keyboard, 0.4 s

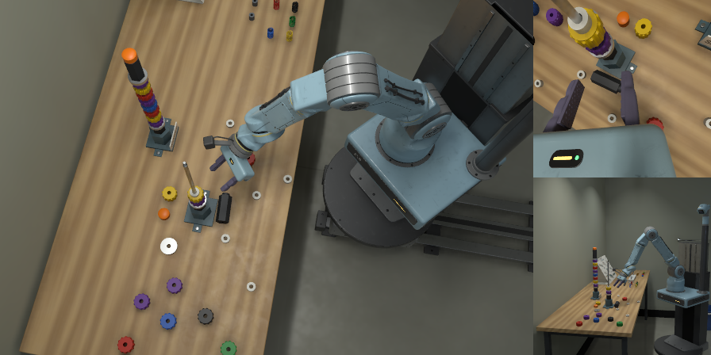R -118 1343 512, -65 67 -35, -46 1 89, 52. Base. Camera 2211, 1 94 34, 100 -1 0

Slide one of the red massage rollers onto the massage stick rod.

> d47 f51 w62 e9
